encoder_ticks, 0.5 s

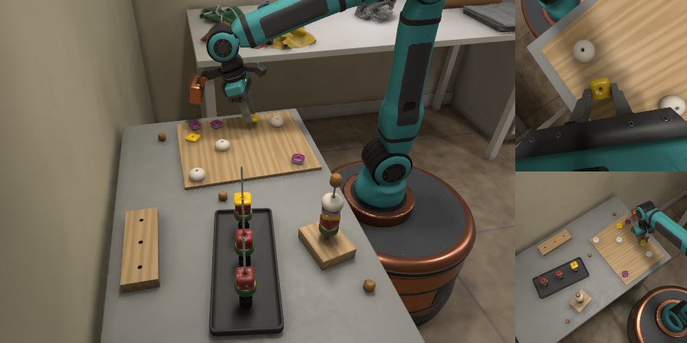R joints -13 -3 114 5 87 15, 520 123 51, -31 1 -95, 5 100 0, 35. Camera 397 1142 660, 8 -78 -63, -100 -9 0
1903,2009,3345,2102,3035,2216,35

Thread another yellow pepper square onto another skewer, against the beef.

1767,2032,3244,2135,3099,2329,29
